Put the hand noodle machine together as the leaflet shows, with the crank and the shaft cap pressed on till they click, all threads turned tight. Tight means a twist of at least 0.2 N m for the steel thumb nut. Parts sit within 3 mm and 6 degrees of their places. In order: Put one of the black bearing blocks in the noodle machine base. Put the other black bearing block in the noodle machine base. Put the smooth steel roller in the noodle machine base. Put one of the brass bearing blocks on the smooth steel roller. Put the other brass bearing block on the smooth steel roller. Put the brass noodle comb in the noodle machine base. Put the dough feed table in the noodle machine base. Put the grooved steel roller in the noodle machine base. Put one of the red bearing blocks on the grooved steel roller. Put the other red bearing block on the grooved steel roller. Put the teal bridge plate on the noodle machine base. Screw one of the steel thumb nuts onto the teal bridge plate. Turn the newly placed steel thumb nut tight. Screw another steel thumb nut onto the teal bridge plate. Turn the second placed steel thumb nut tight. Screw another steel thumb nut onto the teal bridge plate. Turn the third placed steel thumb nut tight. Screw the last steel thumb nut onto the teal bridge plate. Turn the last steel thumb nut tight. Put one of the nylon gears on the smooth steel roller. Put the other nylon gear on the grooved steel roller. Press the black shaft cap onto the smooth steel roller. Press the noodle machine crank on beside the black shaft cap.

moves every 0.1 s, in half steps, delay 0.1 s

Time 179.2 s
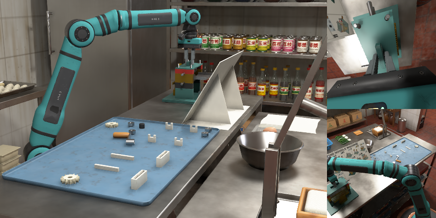C515 R534587792500600500406500533020

hold
R498476499
R496454495
R488426480
R476416459500504500503
R460440421501510498500
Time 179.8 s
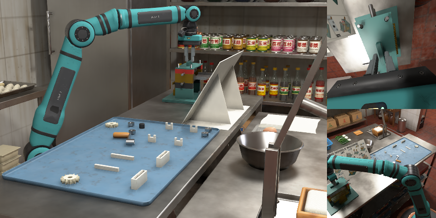C515 R534582791500600500406500533020

R444478390500514500500
R434512367500516500500
R429530359500518500504
R427538359500518500500
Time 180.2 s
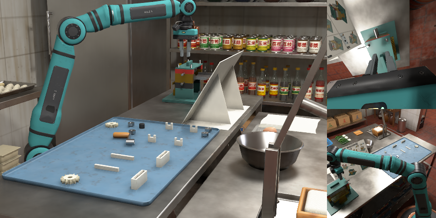C515 R527576776500600500408500539023

R427540359498518499500
R428540357498518499500
R426540356498518499503
R426540356500518500500
